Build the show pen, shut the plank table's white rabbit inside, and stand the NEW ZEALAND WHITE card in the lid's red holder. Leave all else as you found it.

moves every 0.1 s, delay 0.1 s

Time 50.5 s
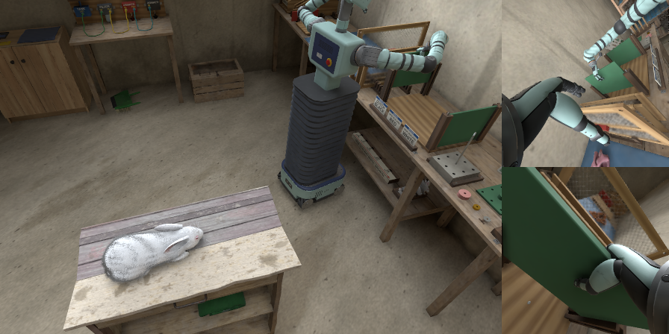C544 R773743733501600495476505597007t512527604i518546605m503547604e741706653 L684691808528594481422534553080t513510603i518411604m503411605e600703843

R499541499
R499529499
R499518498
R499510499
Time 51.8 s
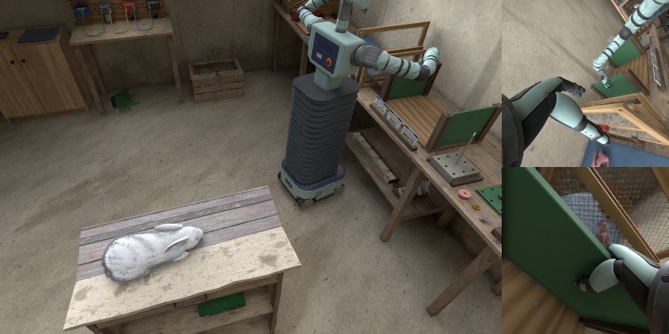C544 R773765733501600495476505597009t512526604i517547606m503547605e739718654 L684691808528594481422534553080t513510603i518411604m503411605e600703843

R499494499t500498500i500502500m500502500
R499481499t500495500i500507500m500506500
R499466499t501495500i500508500m500507500
R499456499t501498500m500506500
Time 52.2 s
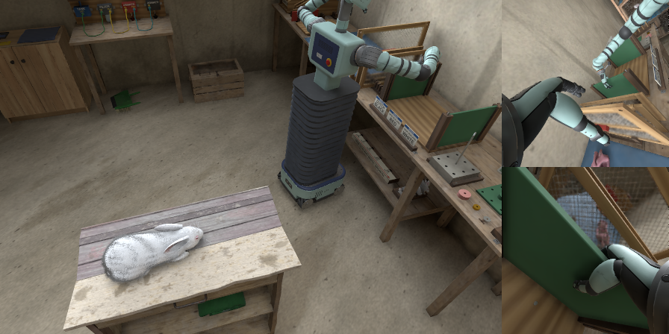C544 R773762733501600495476505597015t512523604i518550606m503550605e740716653 L684691808528594481422534553080t513510603i518411604m503411605e600703843

R499452499
R499450500t500501500m501501500
R498451504
R494460517
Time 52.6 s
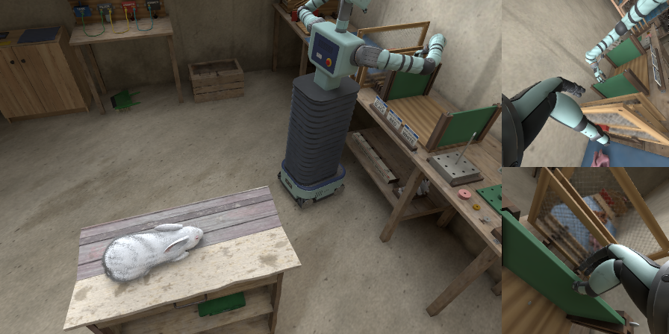C544 R773742733502600495477505597023t513521604i518557606m503556605e741706653 L684691808528594481422534553080t513510603i518411604m503411605e600703843

R489473531
R486487540499499500500
R485497545
R484502546499500499500
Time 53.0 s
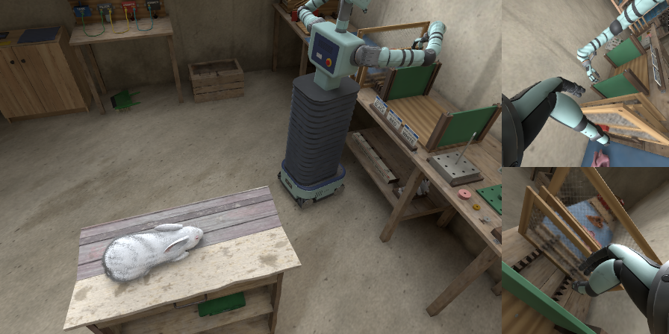C544 R769730746501600494476506597023t513521604i518557606m504556605e742699664 L684691808528594481422534553080t513510603i518411604m503411605e600703843

R484503546
R484503545500500499500e490495544
R485504543
R488509532500500499500
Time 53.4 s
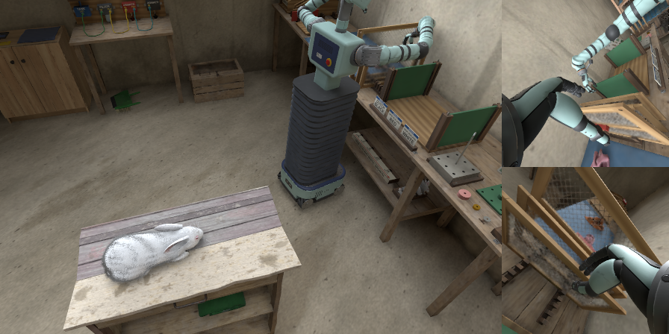C544 R763731767502600492476508597023t513521604i518557606m504556605e740697683 L684691808528594481422534553080t513510603i518411604m503411605e600703843

R492513521
R496509509
R499502501
hold
